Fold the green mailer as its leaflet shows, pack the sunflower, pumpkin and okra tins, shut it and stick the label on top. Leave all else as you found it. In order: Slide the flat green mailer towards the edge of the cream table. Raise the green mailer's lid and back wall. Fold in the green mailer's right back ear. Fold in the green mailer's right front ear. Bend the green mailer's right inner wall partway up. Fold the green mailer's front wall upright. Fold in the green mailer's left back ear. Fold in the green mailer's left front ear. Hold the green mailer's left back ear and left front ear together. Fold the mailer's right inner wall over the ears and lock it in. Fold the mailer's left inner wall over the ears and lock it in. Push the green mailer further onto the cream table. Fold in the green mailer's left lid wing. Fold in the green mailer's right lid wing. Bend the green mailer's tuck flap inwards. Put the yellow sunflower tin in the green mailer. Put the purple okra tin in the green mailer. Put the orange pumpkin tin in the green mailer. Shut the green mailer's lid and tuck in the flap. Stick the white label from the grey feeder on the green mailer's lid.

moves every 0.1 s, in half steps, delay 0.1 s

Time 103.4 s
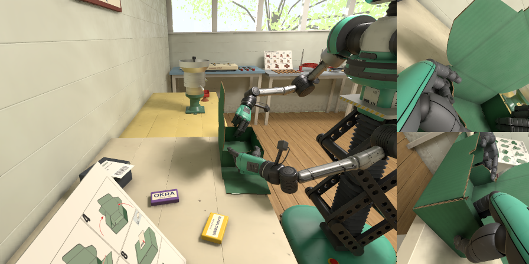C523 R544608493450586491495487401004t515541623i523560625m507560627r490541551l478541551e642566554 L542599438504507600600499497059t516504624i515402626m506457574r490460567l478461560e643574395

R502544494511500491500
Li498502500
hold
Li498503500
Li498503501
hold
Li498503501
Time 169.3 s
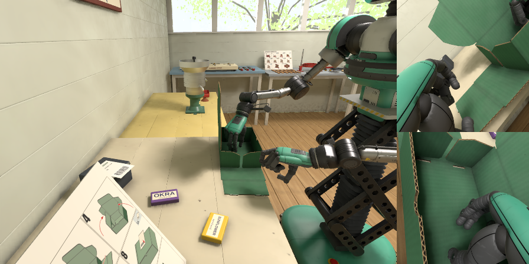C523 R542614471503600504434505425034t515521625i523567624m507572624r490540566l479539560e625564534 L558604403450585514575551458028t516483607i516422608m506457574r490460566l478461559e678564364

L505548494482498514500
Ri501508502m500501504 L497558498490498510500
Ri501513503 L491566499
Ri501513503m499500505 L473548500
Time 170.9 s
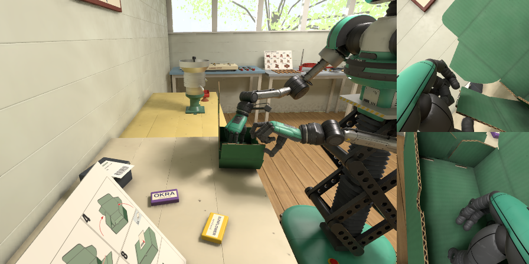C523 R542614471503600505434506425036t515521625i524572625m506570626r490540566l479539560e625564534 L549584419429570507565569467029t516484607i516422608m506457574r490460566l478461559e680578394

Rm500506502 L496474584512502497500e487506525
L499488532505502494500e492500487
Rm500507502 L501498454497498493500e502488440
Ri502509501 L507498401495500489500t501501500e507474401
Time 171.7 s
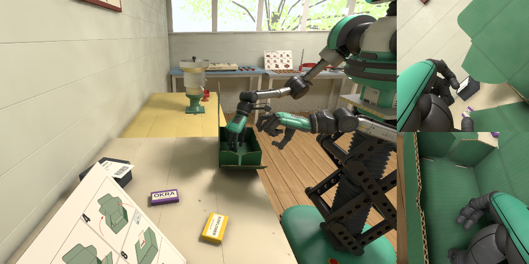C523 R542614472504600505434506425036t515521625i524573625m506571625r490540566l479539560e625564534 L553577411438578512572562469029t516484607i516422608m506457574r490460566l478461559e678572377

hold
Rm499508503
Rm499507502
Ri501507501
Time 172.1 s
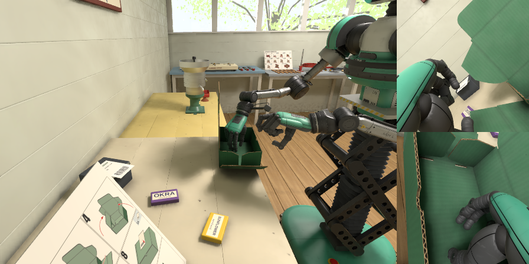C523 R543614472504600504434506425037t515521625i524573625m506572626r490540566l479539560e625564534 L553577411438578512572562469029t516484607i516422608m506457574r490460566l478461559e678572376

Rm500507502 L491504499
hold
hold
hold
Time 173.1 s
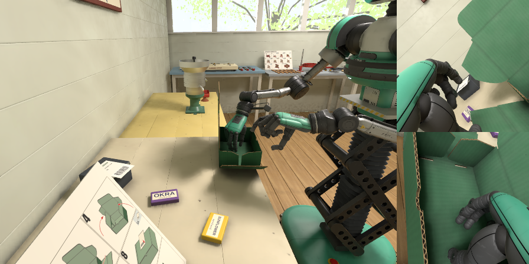C523 R542614472504600504434506425038t515521625i524573626m506573625r490540566l479539560e625564534 L552577411438578511572562469060t517498622i518401624m505443611r490460566l478461559e678572376

Ri500506502 Li505497500m501469507
Lt500503499i502500500m501483499
hold
Ri500507501
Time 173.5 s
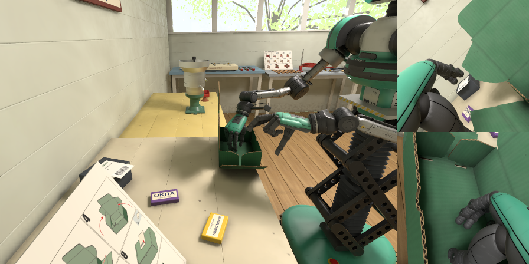C523 R542613472504600504434506425037t515521625i524572626m506574626r490540566l479539560e625564534 L552577411438578511572562469096t516512623i524395625m506397626r490460566l478461559e678572376

hold
Rm501504501
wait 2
Ri500507501 L489506487497504488500t500496501i500501500m500502500
Rm500503502 L483510475493506475500t500487502i500506500m500507500
Rm500502501 L481512469492506470500t500482501i500510500m500513500
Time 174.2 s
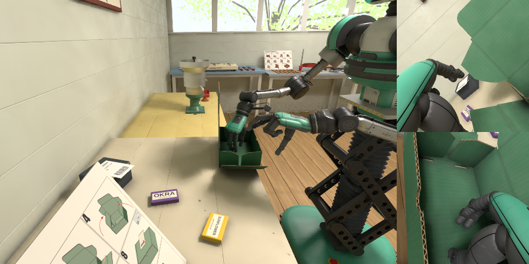C523 R543614472504600504434506425038t515521625i524573626m507574626r490540566l479539560e625564534 L552577410440580511573560468096t515511623i524397625m506394625r490460566l478461559e677571374

L482514470492506470500i500508499m500513500
L482512470492506470500t499494500i500509499m500513500
Ri501507501 L482512470494508471500t499496500i500501500m500506500
Rm500502502 L482512470493508473500t500490500i500503500r500500499
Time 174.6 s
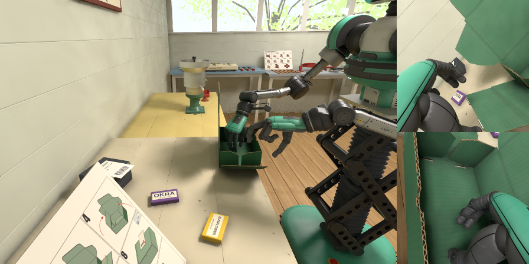C523 R542614471504600504434506425037t515521625i523572625m507574625r490540566l479539560e625564534 L550580404459591509583541461070t515494624i523409625m506409625r490460566l478461559e667565365

L482512470491506471500t500497500i500503500m500502500r500499500
Rm500501502 L483512473492506470500i500505500m500504500r500500501
L483514473494506471500t500499500i500501500m500502500r500500501
L483516473493506473500t500491500i500503501m500504500r500500498l501500499
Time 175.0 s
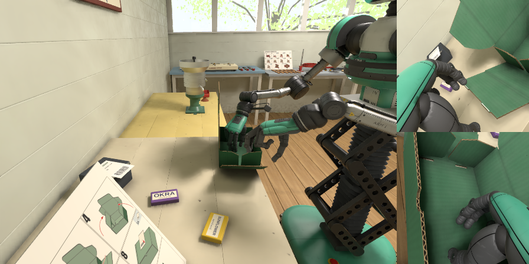C523 R542614471503600505434506425037t515521625i523572625m507573625r490540566l479539560e625564534 L548582397480598505587520455061t515489624i523413625m506414625r490459566l478461559e656559360

L483522475493506475500t500501500i500502500m500501500r500500499l501500500
L486532482494506481500
L490546490497506488500r500500501
L494556498497506493500
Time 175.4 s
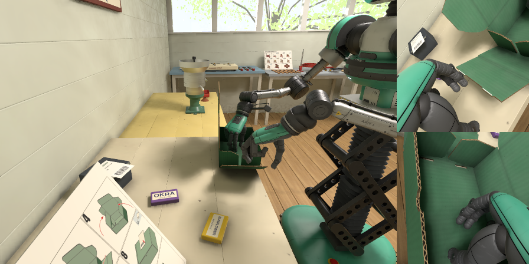C523 R542614471503600505434506425037t515521625i524572625m507573625r490540566l479539560e625564534 L547587392497600501587503451057t515488624i523416625m506416625r490460565l479461559e647556359

Rm499501502 L495558506500508497500
L494526523500516500500
Ri501508502 L493488540500526500500
Ri502508502 L494464550500534500500
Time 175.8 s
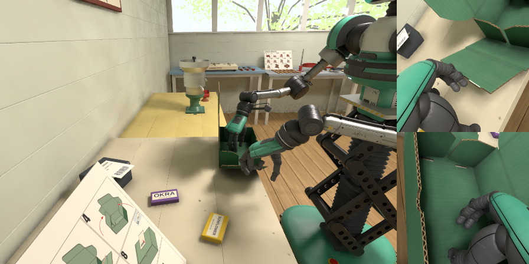C523 R542614471503600505434506425037t515521625i523572625m506573625r490540566l479539560e625564534 L546596393500600500583500444059t515491624i523416625m506416625r490460566l479461559e646558361

Rm500501502 L495466558502540501500i502498500
L497474559503542502500i503497500
L496484556504540501500i503497500
Ri502509502 L492490551504540501500i503498500
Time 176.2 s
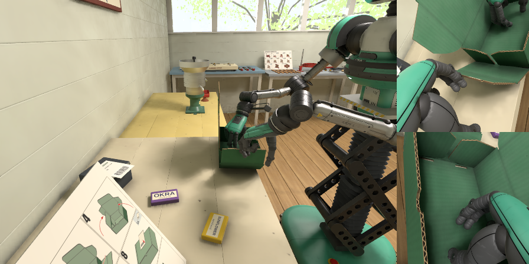C523 R542614471503600505434506425037t515521625i523572625m506573625r490540566l479539560e625564534 L545587403497600502566503425059t515491624i522416625m506416625r490460566l479461559e639556363

L489488546505540504500
L490492545506538502500
Rm499500502 L490496545506538502500
L488498543506538502500i500500501
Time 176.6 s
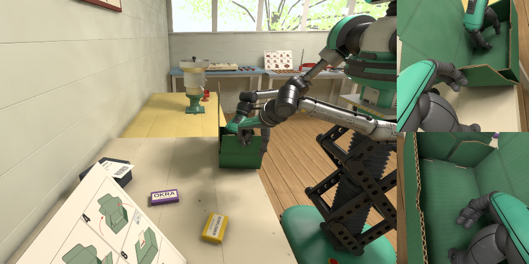C523 R542614471503600505434506425037t515521625i524572626m507573626r490540566l479539560e625564534 L545585413497600506542507409060t515491624i525415625m506416625r490460566l479461559e632555368

L487500545509538501500
Ri502510501m499500501 L488502551510538503500
L489506556510536503500i499501499
L489514559508530503500i499501499
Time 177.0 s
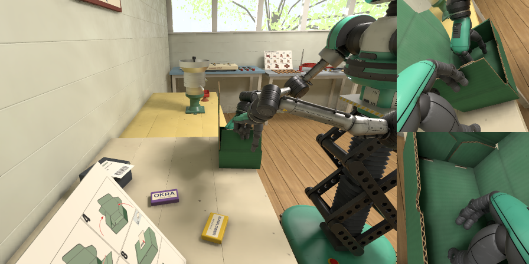C523 R542614471503600505434506425037t515521625i523571626m506573626r490540566l479539560e625564534 L543585423498599513515514402060t515491624i525415626m506416625r490460566l479461559e623553375

L492524559504524505500
L495538551499516512500m500498500
L497550542494508518500
Ri502511501 L497554528490502525500i500495500
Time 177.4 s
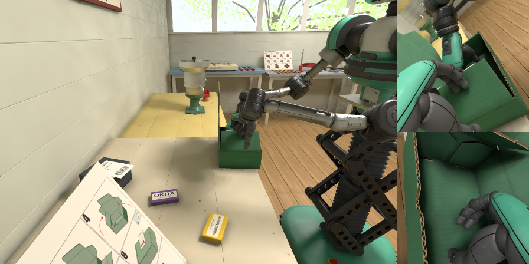C523 R542614471503600505434506425037t515521625i524572625m506573625r490540566l479539560e625564534 L542589435495598517496517401058t515491624i524419625m506416625r490460566l479461559e619553383

Rm500500501 L497552518483498530500
L499548509481498533500
Ri503510502 L498542506481498533500i500498501
L496540502481498533500
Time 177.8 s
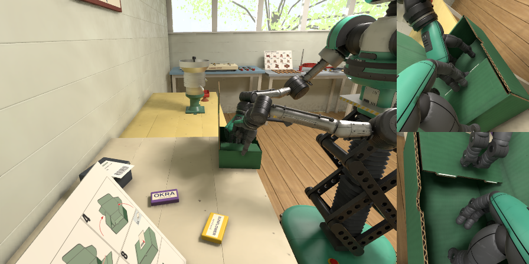C523 R542614471503600505434506425037t515521625i524572625m506573625r490540566l479539560e625564534 L542599439475597507493505400060t515491624i524415625m506415625r490460566l479461559e625559382

Ri502510502 L496538502481500530500
L497526500487500518500i500501500
L497512500495500506500i500502500
hold
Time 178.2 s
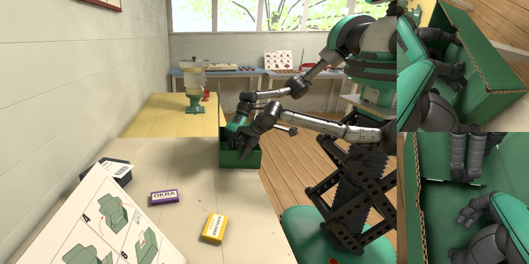C523 R542614472503600505434506425037t515521625i524573625m506573625r490540566l479539560e625564534 L542605439456590496493492401061t515491624i523413626m506415625r490460566l479461559e631562380

Li500502500
Lt500497500i500499500m500503500
L493508500496500502500t500495500m500505500
Rm499499501 L493510500493500507500t500495500
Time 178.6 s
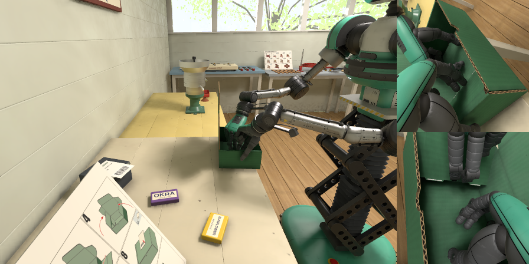C523 R542614472503600505434506425037t515521625i524572625m506573625r490540566l479539560e625564534 L542605439455589495494491401059t515489624i523413626m506417625r490460566l479461559e631562380

L494512501491500509500t500495500m500505500
L496512499493502507500t500496500m500505500
Ri502511502 L496512499494502505500t500496500m500499500
Rm500499501 L494510498494500505500t501494500i500503500m500502500
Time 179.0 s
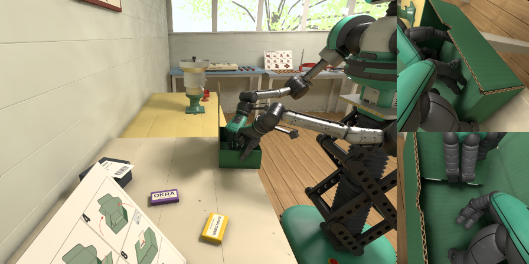C523 R542614472503600505434506425037t515521625i524572625m506573625r490540566l479539560e625564534 L541606439450586491493486401052t515485624i523413626m506422625r490460566l479461559e632563379

L494508498495500504500r500500498l500500499
L494508498498500503500t500494499i500504500m500504499l500500498
L495508496499500502500t500493499i500505500m500505499r500500497
Lt500492499i500505500m500506499l500499498
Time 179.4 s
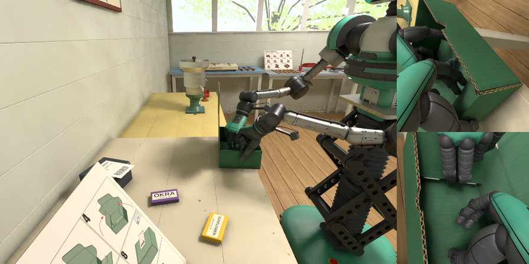C523 R542614472504600504434506425037t515521625i524572626m506573626r490540566l479539560e625564534 L541607439447584489494483402049t515482624i523414625m506423625r490460564l479461558e633563379

Ri501511501 L495506496t501491499i500506500r500499498
L494506495500500500500t502489499i500506500m500506500r500499498l500499499
Lt502488498i500506499m500506499l500500499
L495506496t502487498i500506500m500507499
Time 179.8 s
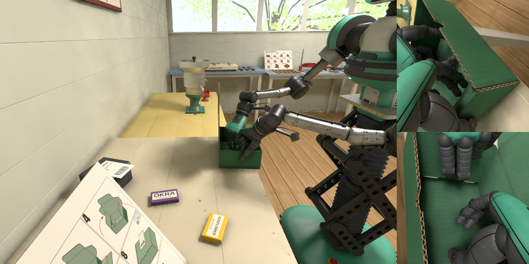C523 R542614471503600505434506425037t515521625i524572625m506573625r490540566l479539560e625564534 L541607438447584489494483402040t515478624i523419626m506427625r490459562l478460556e633563379

L495506496t501486497i500506499m500508498r500500499l501500499
Lt501486497i500506499m500508498r500500499
L496506499500500500500t502485497i499506499m500508498l500500499
L496506499t502484496i499505500m500508498r500500499
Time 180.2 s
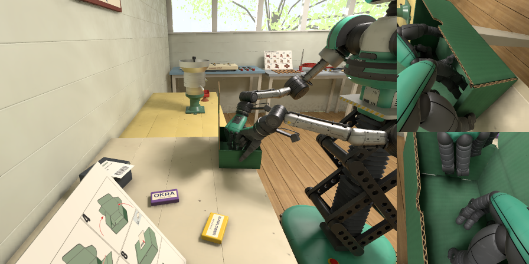C523 R542614471503600505434506425037t515521625i524572625m506573625r490540566l479539560e625564534 L541607437447584488494483402030t514474623i523426624m506432624r490459561l479460555e633563378

Rm501499501 L496506499t502483496i500504500m500508498l500500499
Rm501499500 L497506500t503483495i500506499m500508498r500499499
L497506500t503482495i500506499m500508498r500499499
L496506502t503482495i500506499m500509498l500499499
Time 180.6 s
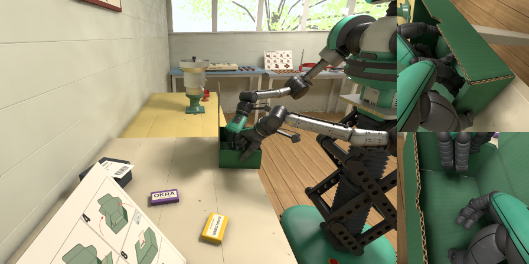C523 R542614471504600505434506425037t515521625i524572625m506572625r490540566l479539560e625564534 L541607436446583488494483402020t514469623i523431624m506435624r490458560l479460554e634563377

L497508500t503480494m500510497r500500499
L496508499t503478493i499506499m499511496
L497510498t503477492i499507498m499513495r499500499
L495510496t504476491i499508498m499514495l500500499
L494510498498500499500t504475491i499509498r500499499
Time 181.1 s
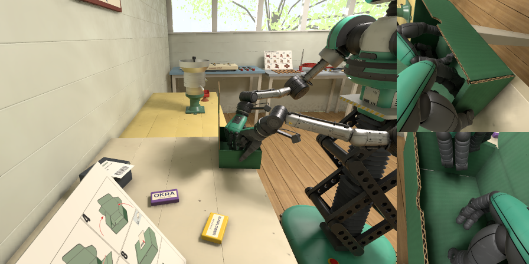C523 R543614472504600504434506425037t515521625i524573625m507572625r490540566l479539560e625564534 L541607436446583489494483402019t514468623i523432624m506435625r490458559l478459553e634563377

Ri501510502 Lt505474490m500515494r500499499
Rm500500501
Lt505473489i499510497m499516493r500500499l501500499
L496510499t504472488
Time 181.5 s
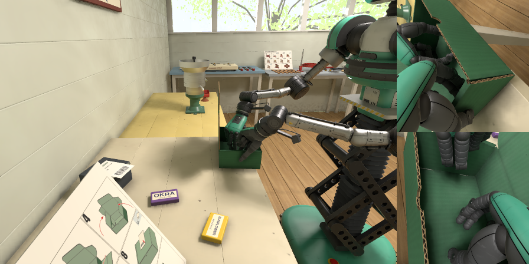C523 R543614472504600504434506425037t515521625i524573625m507572625r490540566l479539560e625564534 L541607435446583489494483402018t515468623i523433624m506436625r490457558l478459553e634563377

L496510499501500498500t504471488i499511497m499516493r500500499
Rm499501500 L496508499507500497500t505470487m500517493l500499499
L494506498512500497500
L496506499516500499500
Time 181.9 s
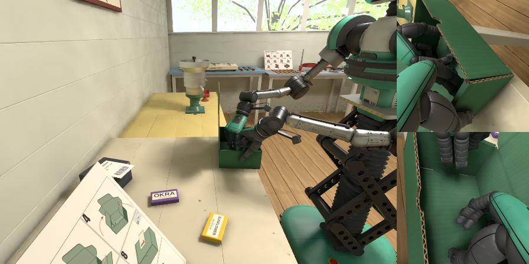C523 R543614472504600504434506425037t515521625i524573626m507572625r490540566l479539560e625564534 L541607435446584491494485401017t514467623i522434624m506436625r490458557l478459552e635563377

Ri501510501 L496504499518498498500
L497504500517500497500
Ri502510502 L498502503517500497500
Rm501501501 L498502503518500498500t506475489m499514492r500499499
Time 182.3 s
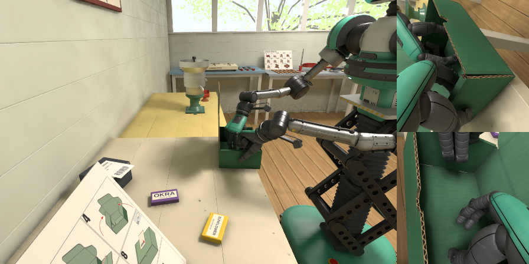C523 R542614471504600504434506425037t515521625i523573625m506572625r490540566l479539560e625564534 L541607434447585500494497400010t514464622i522437624m507439624r490457557l478458551e637563376

Rm501502501 L498500503520500497500
L498500506521500498500t506474489i500509497m498518492
L498498506521500498500
L498498506521500498500t507474488i500505498
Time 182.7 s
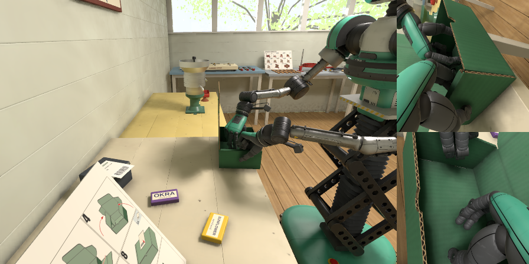C523 R542614471504600504434506425036t515521625i524572626m506572625r490540566l479539560e625564534 L541607434447584511494510401004t514461622i522442622m506442623r490457556l478458551e639564375

L496498505523500499500t508473487i499503499m502515492
L495498504524500500500
Ri501511501 L495498504526500499500
L496500505526500499500m500516491
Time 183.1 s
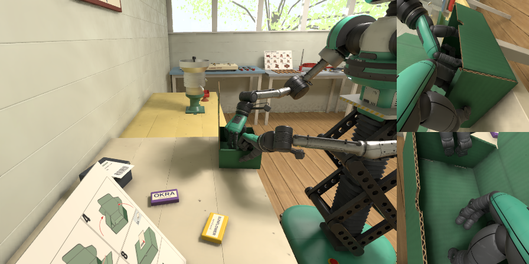C523 R542614471504600504434506425037t515521625i524572626m507572625r490540566l479539560e625564534 L541607434448582524494524403004t512461622i522443622m505442625r490457556l478458551e640566377

Rm500502500 L496498505524500498500
L496498505516500499500t509474488m500518490
hold
hold
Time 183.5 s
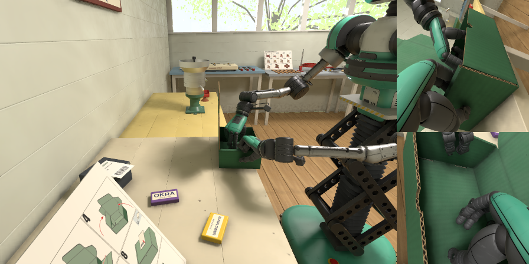C523 R542614472504600504434506425037t515521625i524572625m506573625r490540566l479539560e625564534 L541607434449579535494538408004t511461622i522443622m502441626r490457556l478458551e641568379

hold
L495502506490500500500t511475489i500502499m504516490
Rm500501501 L495508506477500498500t511478491i501500500m505514491
L497512508472500497500t511481493i500499500m504513492
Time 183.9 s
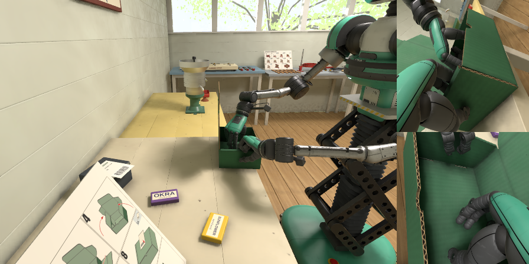C523 R542614472504600504434506425037t515521625i524573625m506573625r490540566l479539560e625564534 L541607434449580533494535406004t510461622i522443622m501441625r490457556l478458551e641567378

L500518507475502494500t510484494m502515491
Ri501510502 L503524507479502495500t508486495m499514492
L503528507485502494500t508488496i500501500m499514493
Rm500500501 L503532507487502493500
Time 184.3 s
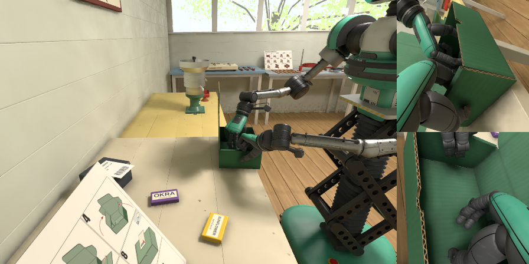C523 R542614472504600504434506425038t515521625i524573625m506573625r490540566l479539560e625564534 L541608433450584518494518402004t513460622i522441623m507441624r490457556l478458551e639565376

L501532506487500493500t509488496i500500501m499512494
L502532504489500495500t504485495m500507498
L500536503490502493500
Ri501509502 L500536503493502493500
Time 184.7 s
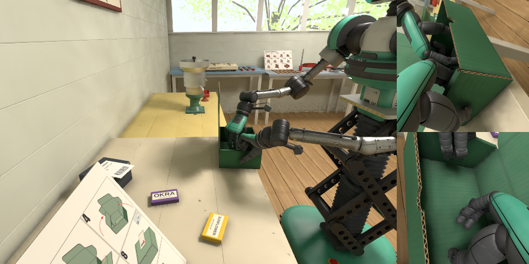C523 R543614472504600504434506425038t515521625i524573625m506574625r490540566l479539560e625564534 L541609434450586511494510401005t513462622i522441624m506442623r490457555l478458551e637564376

hold
hold
Rm500499500
R507538507i502508501 L500530503
R507530507m500499500 L500524503
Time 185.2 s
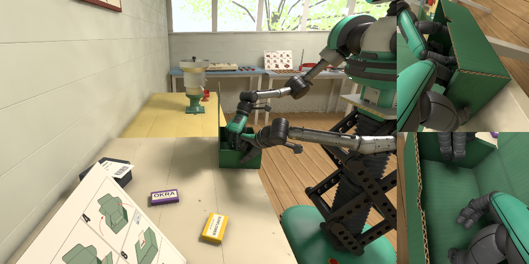C523 R543613472503600504434506425038t515521625i523573626m506573626r490540566l479539560e625564534 L541609434451587510494508400005t512461622i522440624m507441624r490456555l478458551e637564376

R507522507m500499500 L500518503
R505514506 L502510504
R504512505i502505501 L501508506
R503512502i501503501
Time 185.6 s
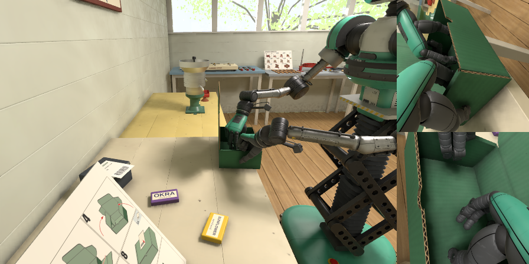C523 R543613472505600506434508426039t515521625i524577626m506572626r490540566l479539560e625564535 L541609434452587509494507400005t512461622i522440624m507441624r490456556l478458551e637564376

Ri501502500
Ri501501500
Lt505487495i500501499
Ri501500500 B502502498
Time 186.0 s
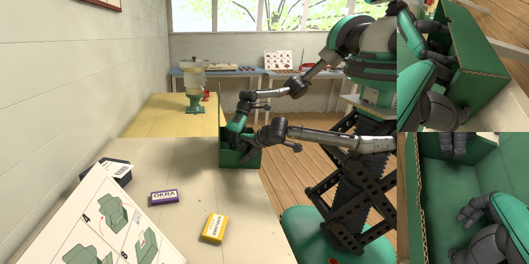C523 R543613472506600507434509426039t515521625i524577626m506572626r490540566l479539560e625563534 L541609434452588509494507400005t512461622i522440624m507441624r490457556l478458551e636563376

Ri500499500 L502508504 B507509491
Ri500498500 B514520482
Ri500498500 Lt503487495 B522530472
Ri500499500 Lt503486495i500502500m499510496 B529538465
